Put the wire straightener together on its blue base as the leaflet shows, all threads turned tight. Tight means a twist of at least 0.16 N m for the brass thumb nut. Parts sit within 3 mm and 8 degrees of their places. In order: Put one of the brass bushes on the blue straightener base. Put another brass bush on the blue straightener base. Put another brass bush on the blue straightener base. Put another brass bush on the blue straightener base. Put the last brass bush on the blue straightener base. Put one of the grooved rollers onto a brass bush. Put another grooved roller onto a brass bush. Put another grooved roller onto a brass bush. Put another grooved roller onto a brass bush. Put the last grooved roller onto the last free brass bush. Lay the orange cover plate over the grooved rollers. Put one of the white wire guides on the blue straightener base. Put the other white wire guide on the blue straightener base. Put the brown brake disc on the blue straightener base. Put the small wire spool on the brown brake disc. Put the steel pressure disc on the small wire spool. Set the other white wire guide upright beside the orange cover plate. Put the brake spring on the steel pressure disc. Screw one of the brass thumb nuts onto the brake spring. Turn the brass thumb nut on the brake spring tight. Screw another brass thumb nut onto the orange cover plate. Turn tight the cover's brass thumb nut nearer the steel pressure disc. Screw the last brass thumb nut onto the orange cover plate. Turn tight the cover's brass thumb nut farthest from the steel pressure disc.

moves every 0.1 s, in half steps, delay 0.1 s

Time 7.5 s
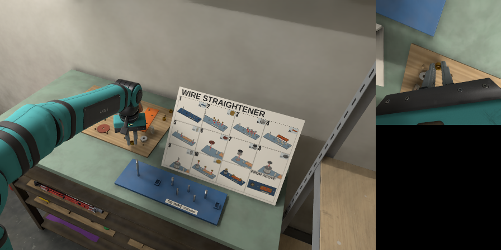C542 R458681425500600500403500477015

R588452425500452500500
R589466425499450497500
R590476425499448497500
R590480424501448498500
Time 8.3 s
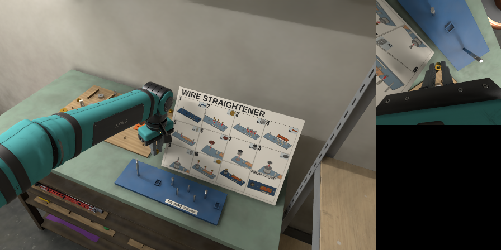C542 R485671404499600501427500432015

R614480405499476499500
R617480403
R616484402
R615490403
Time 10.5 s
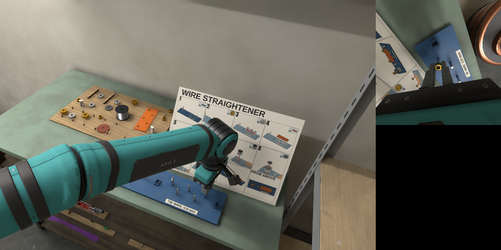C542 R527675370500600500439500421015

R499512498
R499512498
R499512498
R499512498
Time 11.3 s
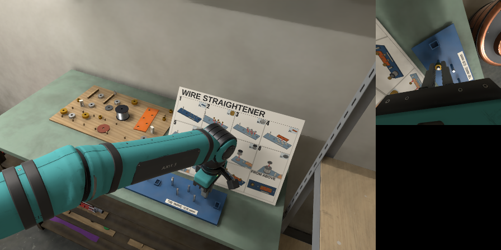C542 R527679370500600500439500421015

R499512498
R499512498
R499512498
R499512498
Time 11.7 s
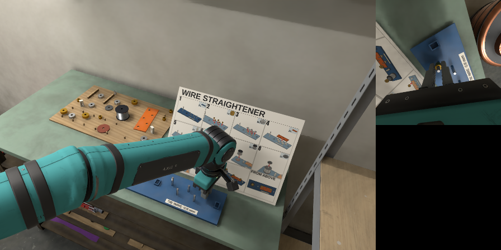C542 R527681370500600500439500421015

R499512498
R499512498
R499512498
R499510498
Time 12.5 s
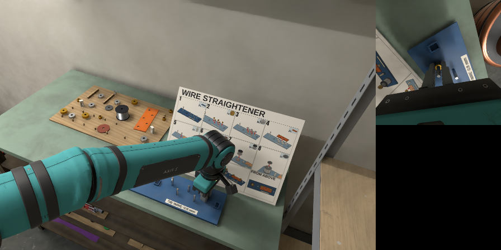C542 R527685370500600500439500421015

hold
hold
hold
hold
R499470498
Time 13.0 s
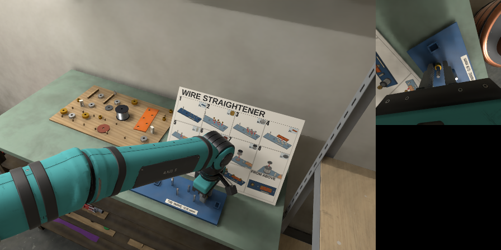C542 R527686370500600501439500421023

R496444501
R485424507
R467424520
R435438540500502500500
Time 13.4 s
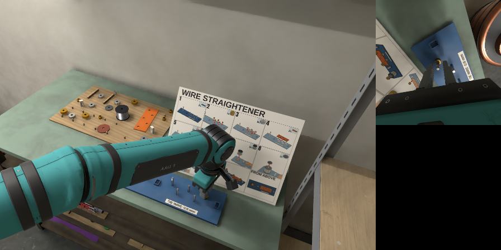C542 R526678371500600501439501421023

R405456560500504500503
R383472575500506500500
R371486582500508500500
R369496586500508500500
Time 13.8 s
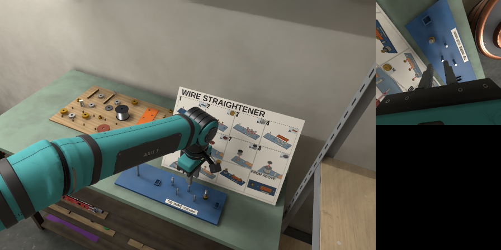C542 R512672380501600500438501422026

R367502587501508502503
R368504591501510502500
R370504594501510502500
R375504600501510502500
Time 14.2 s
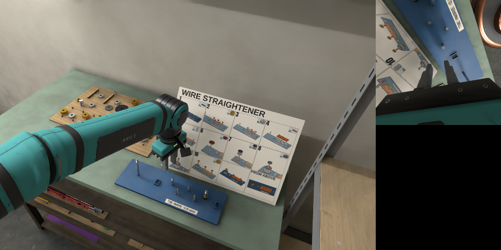C542 R493672393501600500434500425029

R380506606501510501500
R387506614501510501500
R398506623501510501500
R415506631501510501500
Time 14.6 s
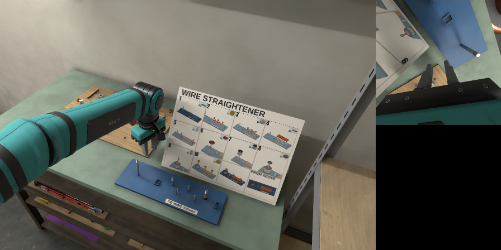C542 R475673410501600500430500429029

R436506640501510501500
R467506647501510501500
R500506650501510501500
R536506646501510501500
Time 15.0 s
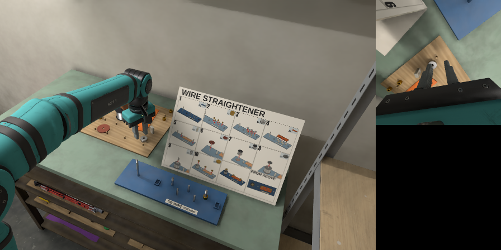C542 R466674431501600500426500432029

R562506640501510501500
R576508631501510501500
R582512623500508500500
R575518607501506498500
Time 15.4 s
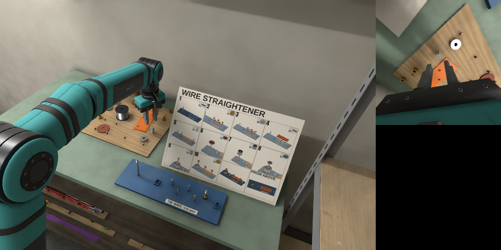C542 R475675452499600500423499436029

R563524590501504498500
R544526563
R527526540
R514518521
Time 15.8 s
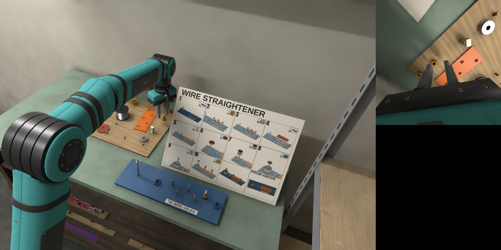C542 R484679466500600500421500438029

hold
hold
hold
hold
R498512499500502500500
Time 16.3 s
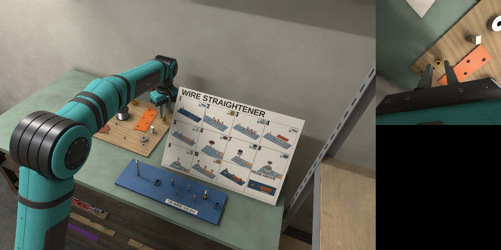C542 R486681468500600500421500438029

R498526499
R498532499
R498528499
R500516497
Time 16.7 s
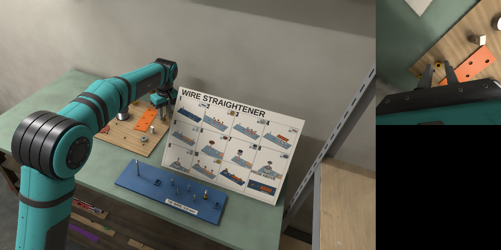C542 R486685468500600500421500439029

hold
hold
hold
R498498499500500500479
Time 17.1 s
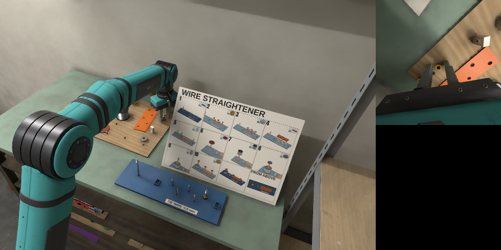C542 R486687468500600500421500439029

hold
hold
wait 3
R496468495
R491440485
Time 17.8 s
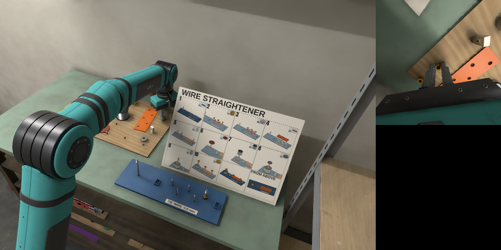C542 R486687468500600500421500439015

R477414462
R459408433
R442422405
R431440383
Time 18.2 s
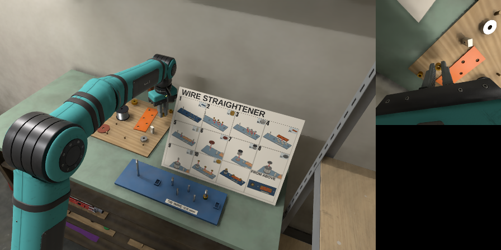C542 R484677464500600500421500439015

R432460369
R436474360
R458482351
R482486347
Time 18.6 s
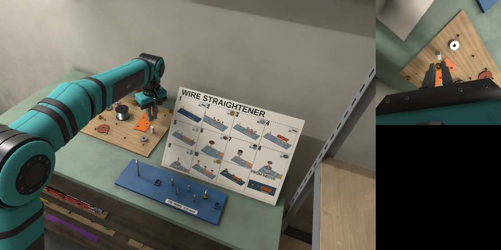C542 R474670446500600500421500439015

R513486346
R536486349
R558486356
R572486361
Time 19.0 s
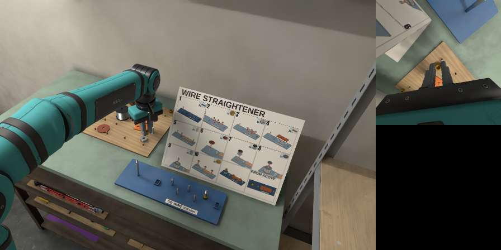C542 R473668423500600501421500439015

R584486368
R593486372
R600486377
R604488378
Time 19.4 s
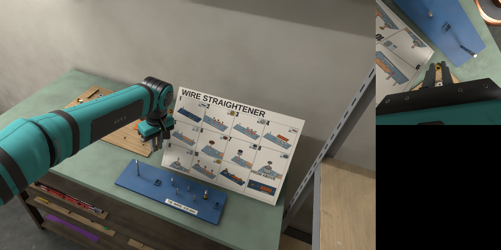C542 R485666402499600501421500439015

R607490380
R606494382
R603506385
R598520392
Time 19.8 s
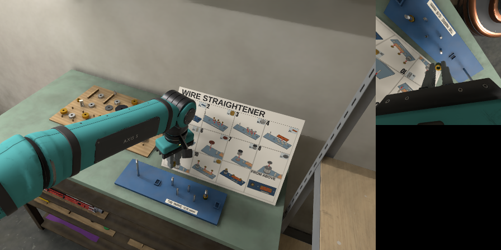C542 R501665384499600501421500439015

R583538408
R564550430
R540552455
R522546474
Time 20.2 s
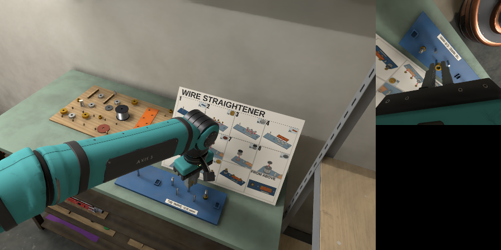C542 R514670370499600500421500439015

R510528487
hold
R500504497
hold
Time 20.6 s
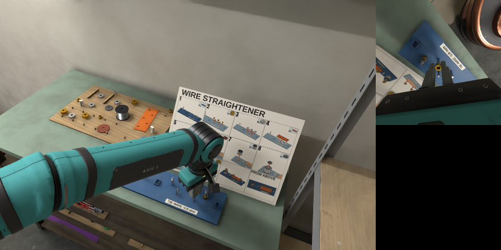C542 R517676367500600500421500439015

hold
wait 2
R498500499
R498502499
R498506499
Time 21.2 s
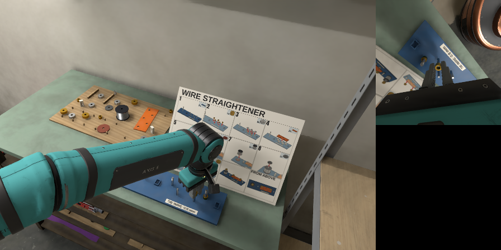C542 R517676367500600500421500439015

R498508499
R498510499
R498510499
R498512499
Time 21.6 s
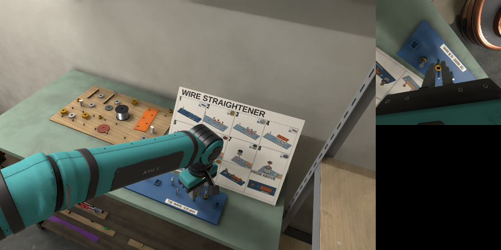C542 R517678367500600500421500439015

R498512499
R498512499
R498512499
R497512498
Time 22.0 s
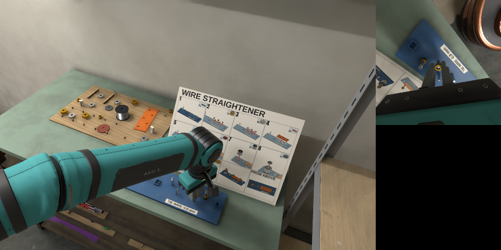C542 R517680367500600500421500439015

R498512499
R498512499
R498512499
R498512499
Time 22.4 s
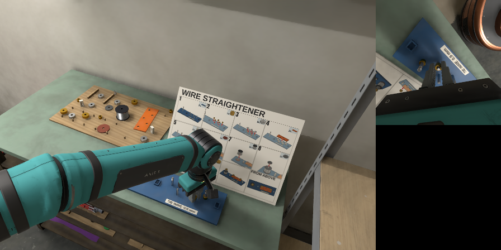C542 R517682367500600500421500439015

R498512499
R498512499
R500510497
R500510497
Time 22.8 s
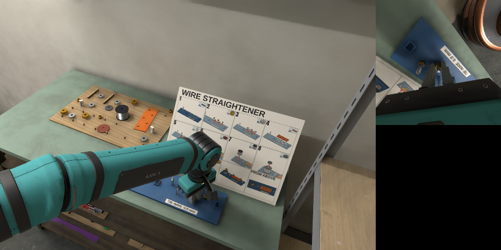C542 R517684367500600500421500439015

hold
R498504499
R498500499501498498510
R498500499501498498508
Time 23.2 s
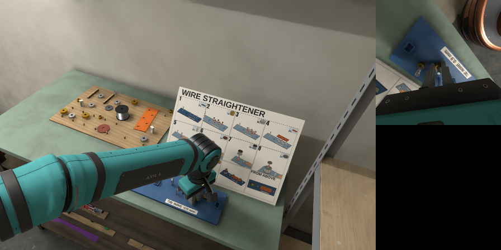C542 R517686367500600500421500439015

hold
R497498498500500500500
hold
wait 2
R498470499
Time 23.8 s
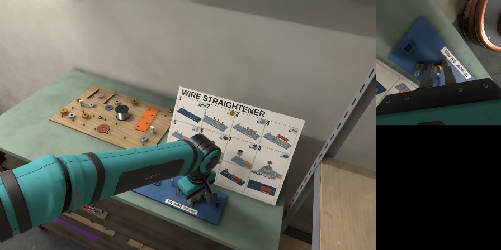C542 R517686367500600500421500438023

R496440502
R482414516
R462406536500498500500
R438420563500496500500
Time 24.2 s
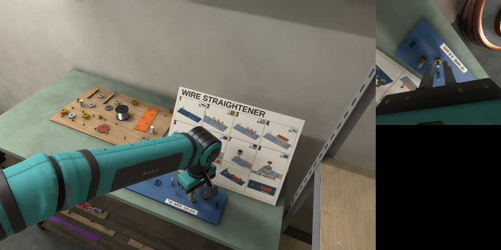C542 R516678368500600500421500438023

R418440585500494500503
R402462601500494500500
R394478609500494500500
R392490613502492501500
